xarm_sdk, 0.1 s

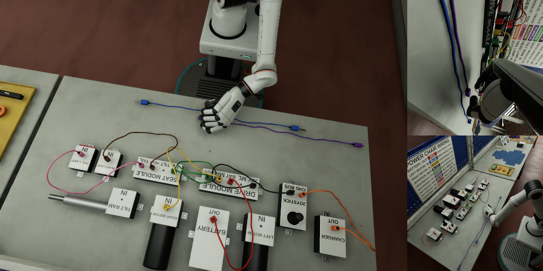R 523 -35 877, -2 -84 -55, 100 -2 0, 10, tips 24 44 155, 25 90 157, 9 62 105, -14 57 94, -30 56 84. Base. Camera 968 47 1790, -37 -6 -93, -18 98 1
arm.set_servo_cartesian([522.8, -34.9, 877.0, 179.7, 56.7, 88.4])
arm.set_gripper_position(65)
arm.move_thumb(23.9, 44.1, 154.7)
arm.move_index(24.6, 90.0, 156.8)
arm.move_middle(9.0, 61.7, 105.1)
arm.move_ring(-14.0, 57.3, 93.9)
arm.move_little(-30.1, 55.8, 84.4)
base.move(0.0, 0.0, 0.0)

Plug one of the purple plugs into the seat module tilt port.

arm.set_servo_cartesian([522.2, -36.8, 860.5, 180.2, 56.8, 89.3])
arm.set_gripper_position(63)
arm.move_thumb(23.9, 44.2, 154.7)
arm.move_index(24.5, 89.3, 156.6)
arm.move_middle(8.8, 61.6, 105.0)
arm.move_ring(-14.0, 57.4, 93.4)
arm.move_little(-30.6, 55.9, 83.9)
base.move(-0.1, 0.0, 0.0)
